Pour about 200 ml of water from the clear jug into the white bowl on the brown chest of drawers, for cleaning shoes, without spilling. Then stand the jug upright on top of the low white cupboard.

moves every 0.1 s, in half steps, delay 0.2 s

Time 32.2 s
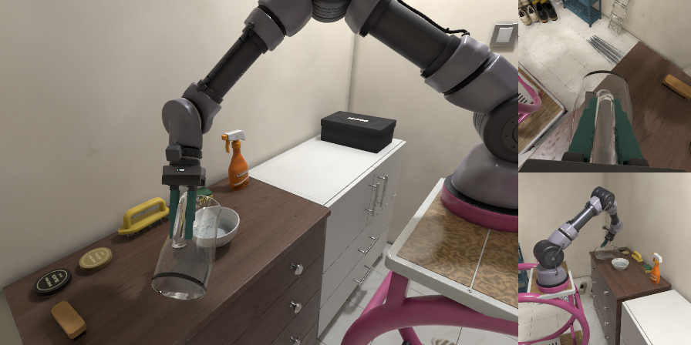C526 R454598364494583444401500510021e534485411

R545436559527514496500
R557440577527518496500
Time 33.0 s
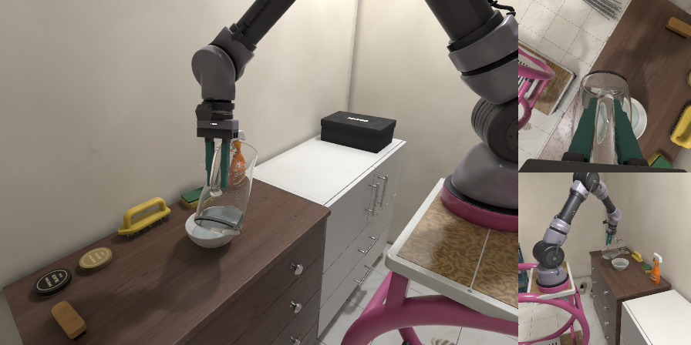C526 R473581390493597477405500531021e554460398

R568496599523518490500
R567500600524518488500
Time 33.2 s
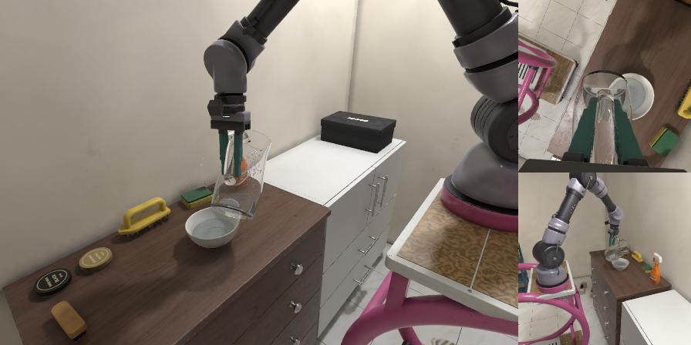C526 R480580401495599487408500538021e558457396

R565504602525518486500e506498502
R565506602525516486500
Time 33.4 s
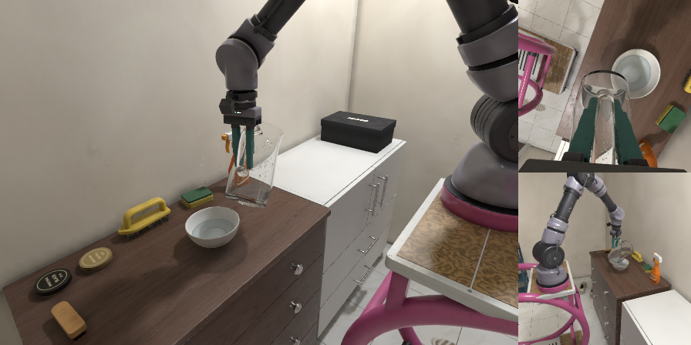C526 R487580412498600495410500544021e561455395

R565510602523516486500
R564514599521516485500
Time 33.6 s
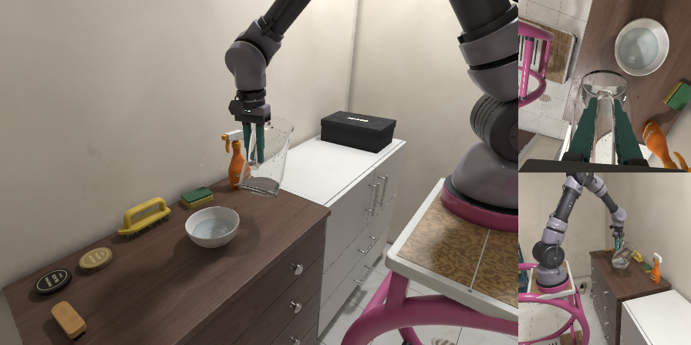C526 R494581423502600504414500550021e562454395

R561518600521514485500
R559520599522514483500
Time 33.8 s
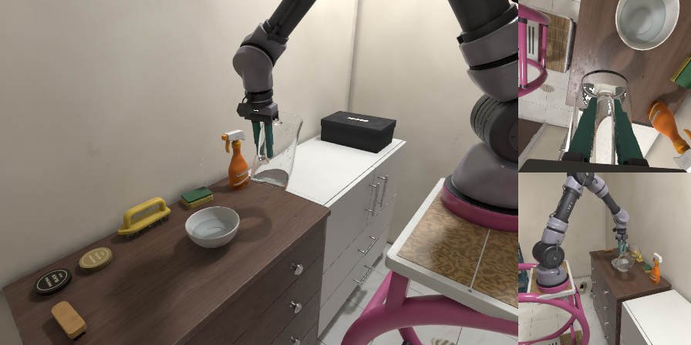C526 R500583434507599511417500555021e561455396

R557522599522514483500
R557528599522512483500
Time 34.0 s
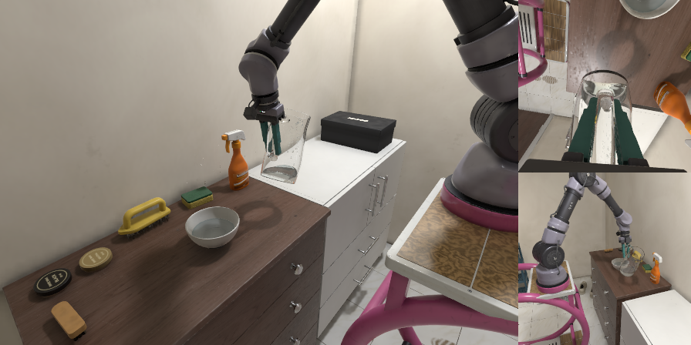C526 R507586444513598517420500560021e559456397

R557532599520512482500
R554536595518512481500
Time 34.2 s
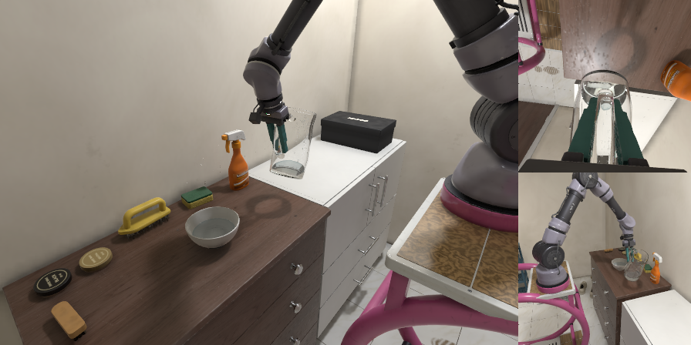C526 R512589455520595523423500564021e555459399

R551540594519510480500
R549544593521510480500
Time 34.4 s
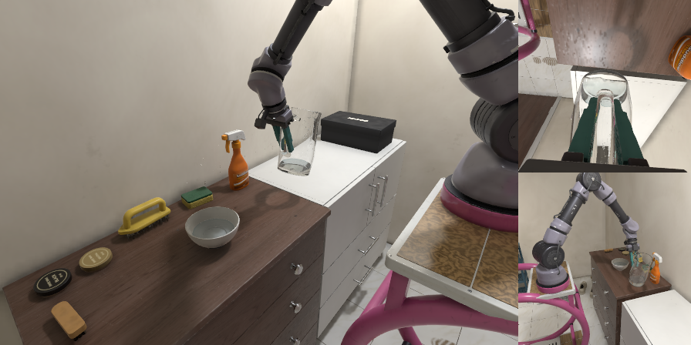C526 R518593465526592529426500567021e551463401

R547550588518510481500
R542556582516508483500e442584537
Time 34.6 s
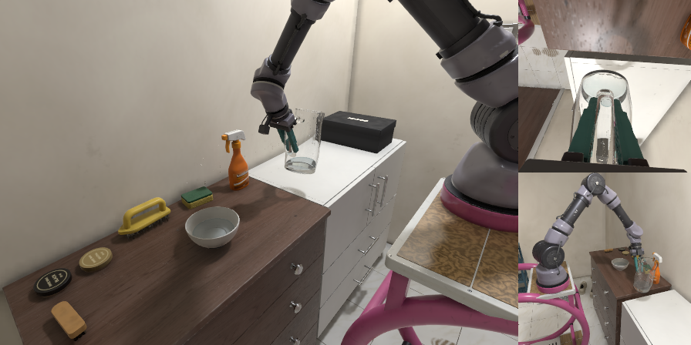C526 R524598476533589533429500570021e545469404

R537562575516506483500e445588536
R528560559514504486500
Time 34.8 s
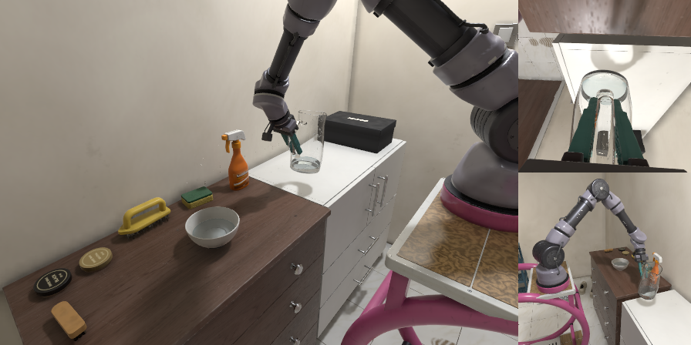C526 R528604485539585536432500573021e539477408

R520554541511502489500
R513542522
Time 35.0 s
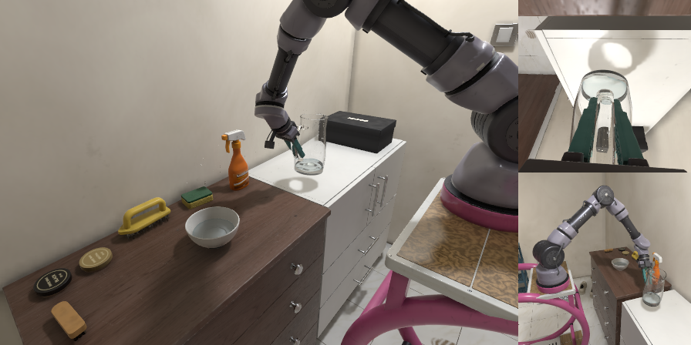C526 R532611493544581539433500575021e534486413

R508534507505500493500
R504524501
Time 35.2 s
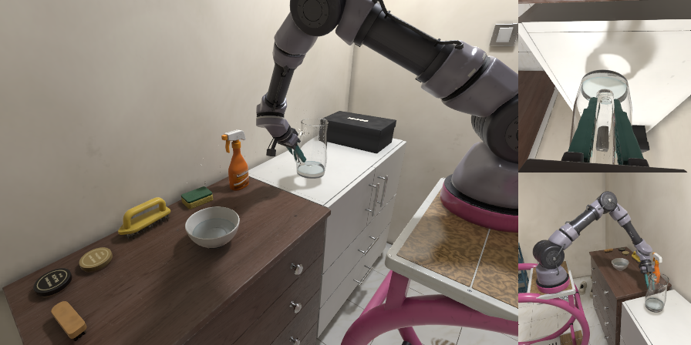C526 R534618498546579541434500575021e530493415

R501516498
R501504498
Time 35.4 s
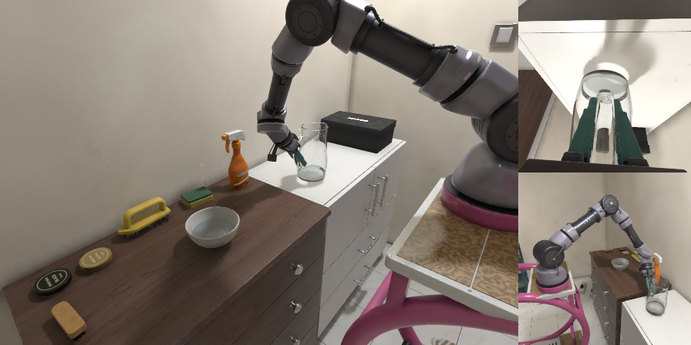C526 R535623499547578541434500575021e528497417

hold
hold
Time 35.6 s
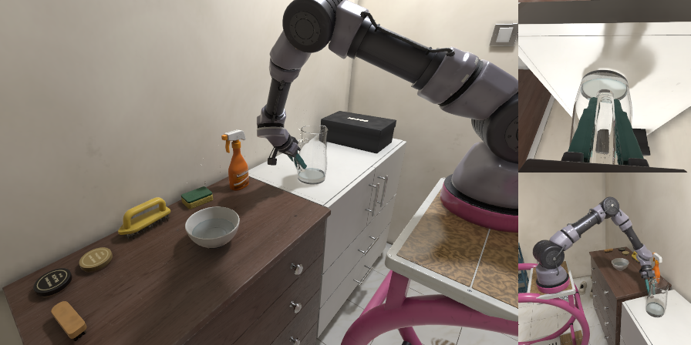C526 R535625499548577542434500575021e527499416

hold
hold
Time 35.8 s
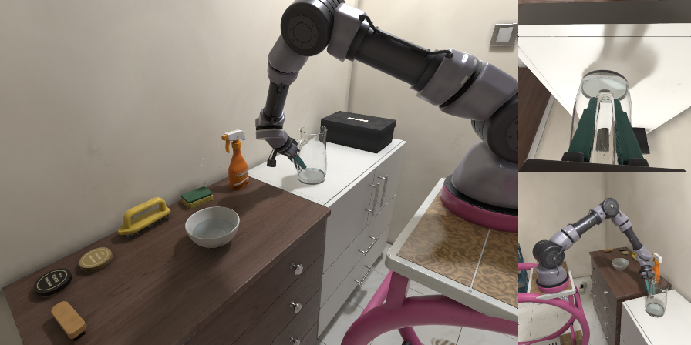C526 R534625499549576542434500575021e526500416

R503502499499500502540
R503500499499500502540
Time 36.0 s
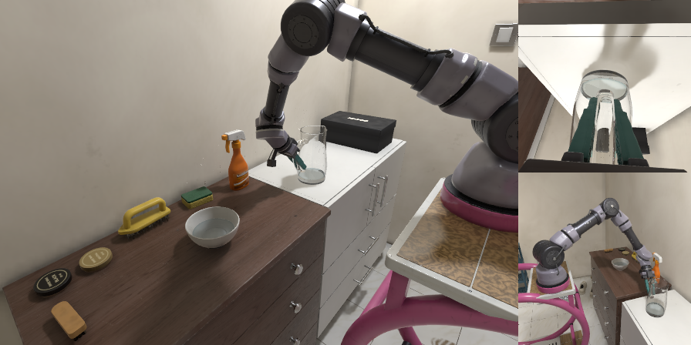C526 R534625499549576542434500575021e526500416

R504500500500500500540
R503500499500500500540
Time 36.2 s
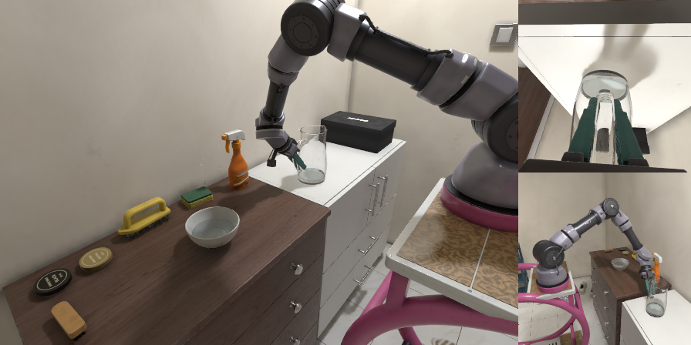C526 R534625499549576542434500575021e526500416

R503500499499500502540
R501498498499500502519
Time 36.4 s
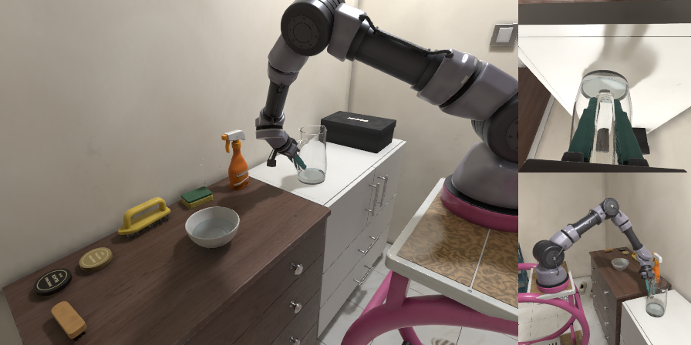C526 R534625499549576542434500575032e526501416

hold
hold
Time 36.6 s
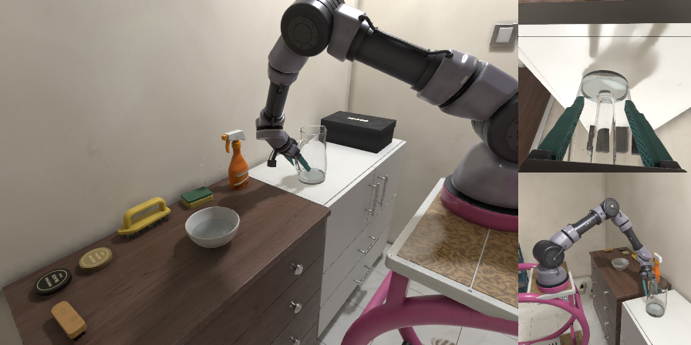C526 R535626499549577542434500575061e526501416

hold
hold
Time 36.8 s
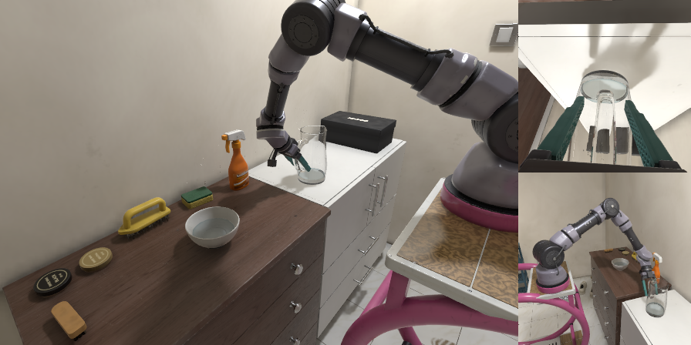C526 R535626500548577542434500575061e526500416

R496494494
R484488485499500502500
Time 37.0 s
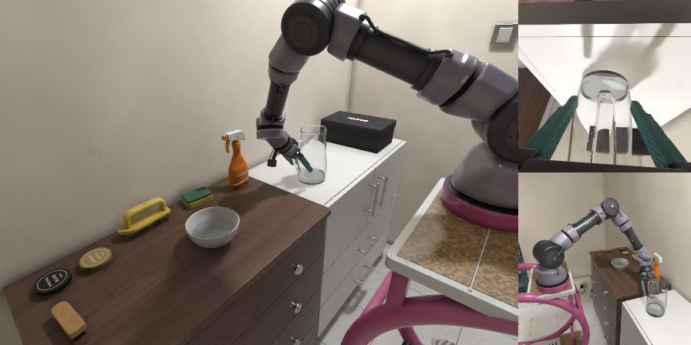C526 R535626499548577542434500575080e526500416

R470474473496500505500
R459460462494500509500
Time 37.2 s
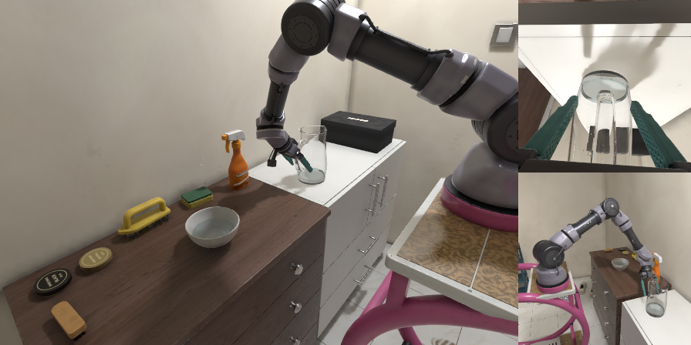C526 R534625499548577542434500575080e526500416

R455446456492500510500
R453434455489500511500
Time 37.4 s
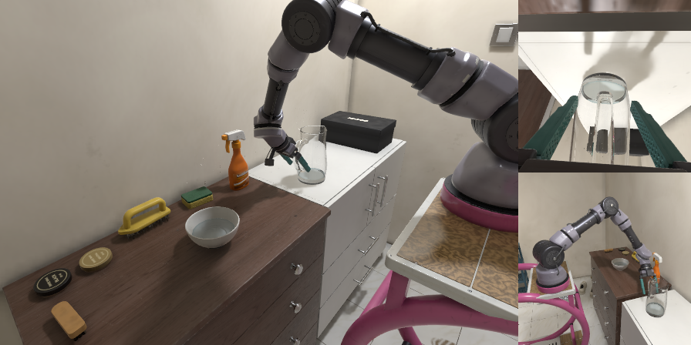C526 R531623497547578541434500575080e527498415

R456424460488500513500
R459420462488500514500e551430497
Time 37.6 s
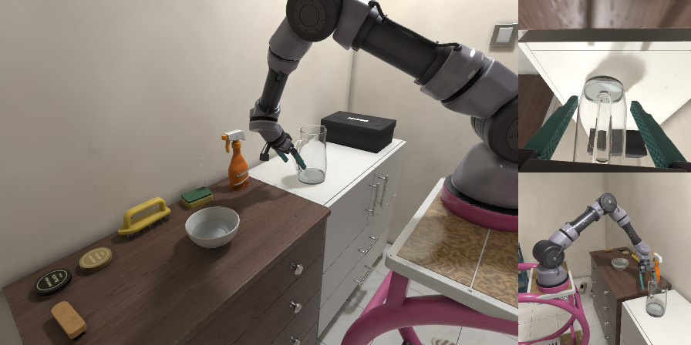C526 R526618492544581539434500575080e529492413

R466422467488502514500
R472426474488502513500
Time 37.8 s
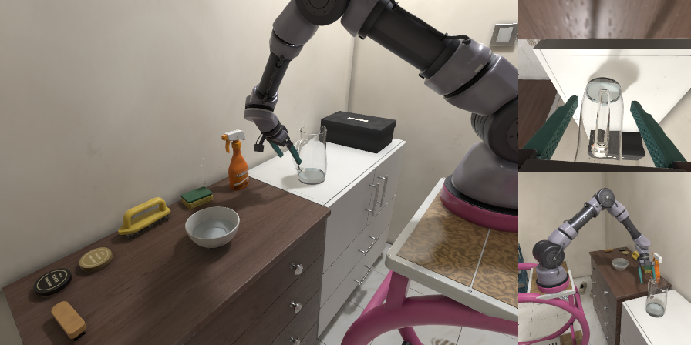C526 R521610488540584535434500575080e534485411

R479438478492500510500
R487454484495500507500
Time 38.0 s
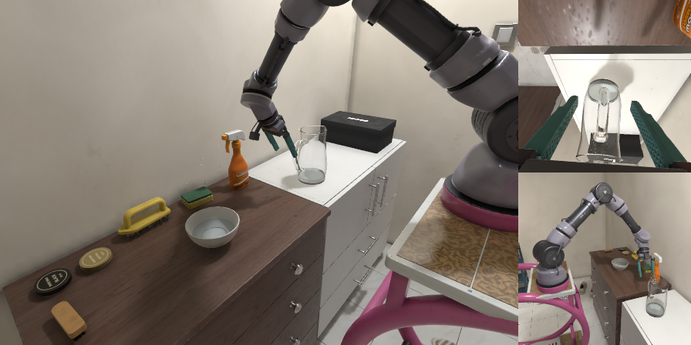C526 R517602484536588531434500575080e540478411

R493474491496500505500
R499488497
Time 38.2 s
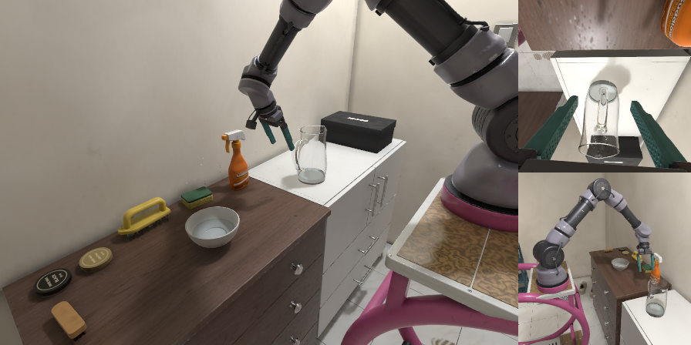C526 R515595482532590528434500575080e544473410

hold
R501498498
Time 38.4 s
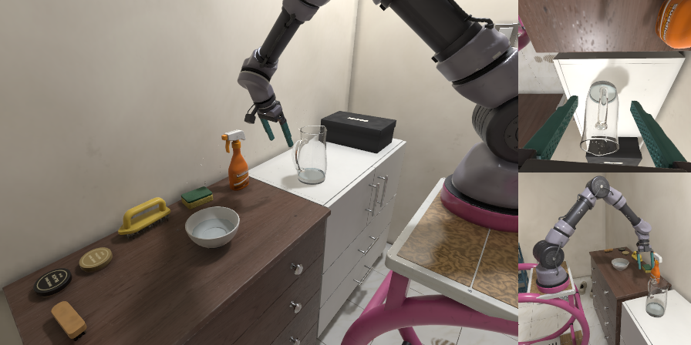C526 R513592481531591527434500575080e546471410

hold
hold
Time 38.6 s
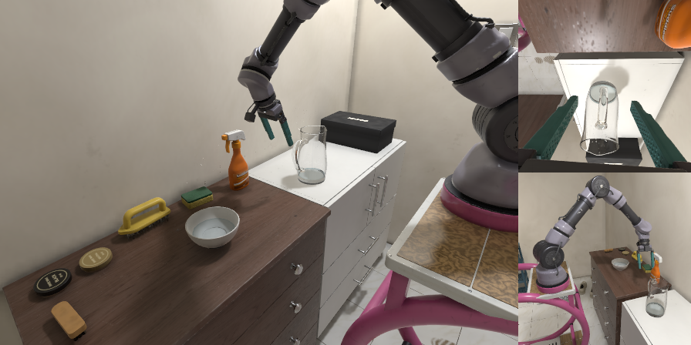C526 R514592481530591527434500575080e546471410

hold
R499498497
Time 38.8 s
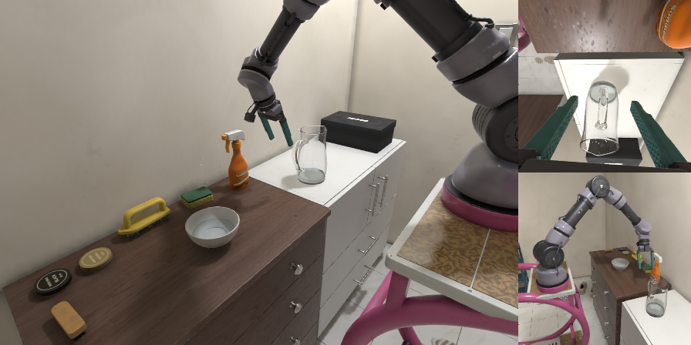C526 R513592481531591527434500575080e546471410

hold
R501498496
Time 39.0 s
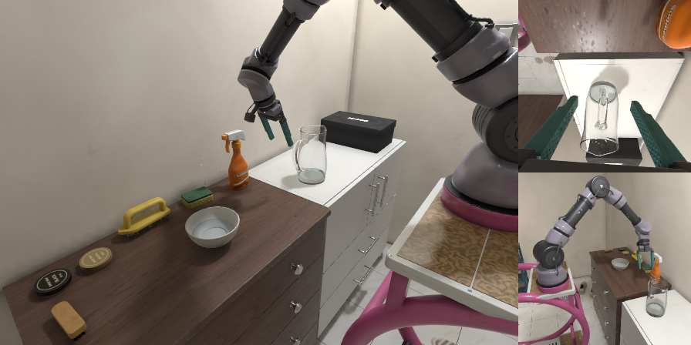C526 R513592481531591527434500575080e546471410

hold
hold
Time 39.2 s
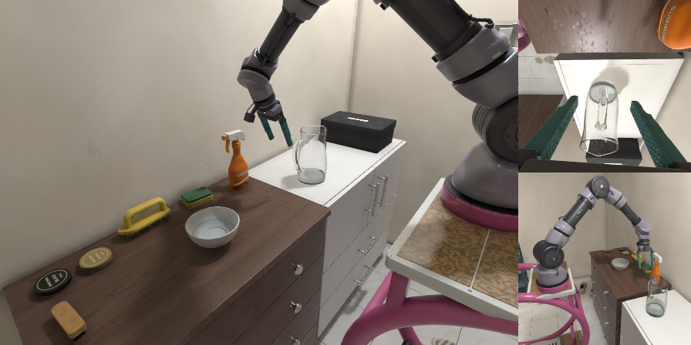C526 R513592481531591527434500575080e546471410

hold
hold
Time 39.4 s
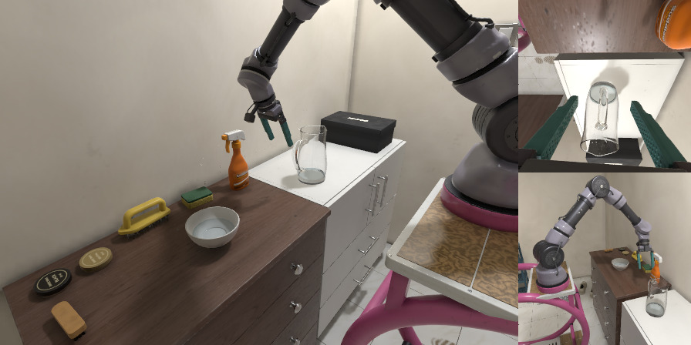C526 R513592481531591527434500575080e546471410

hold
hold
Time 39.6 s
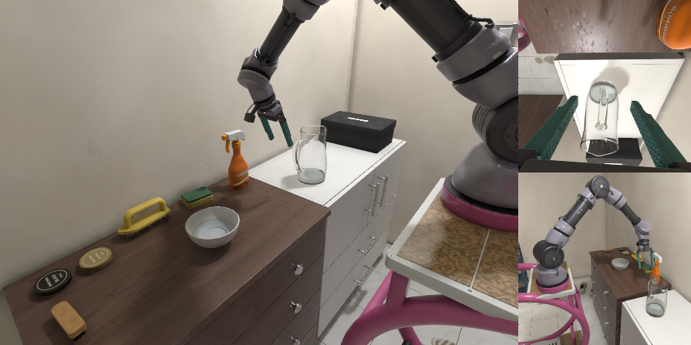C526 R513592481531591527434500575080e546471410

hold
hold
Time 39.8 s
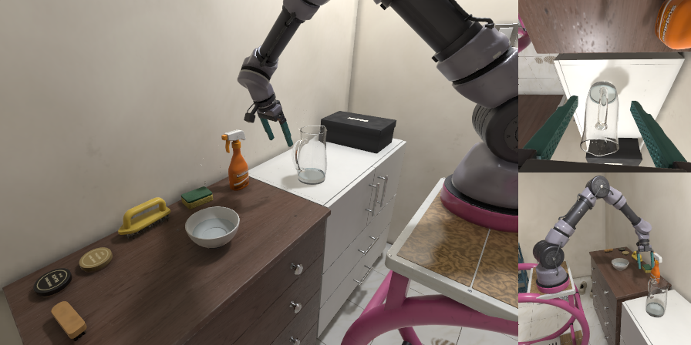C526 R513592481531591527434500575080e546471410

hold
hold
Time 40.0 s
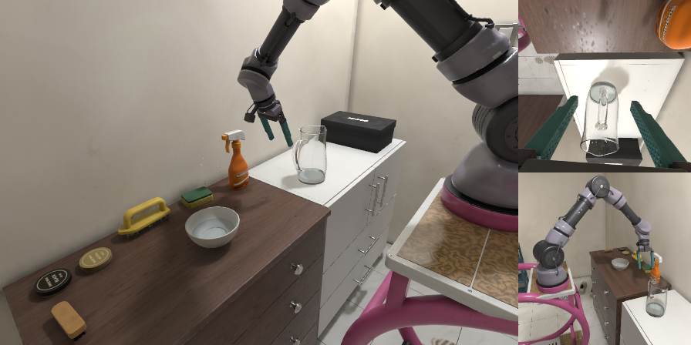C526 R513592481531591527434500575080e546471410

hold
hold
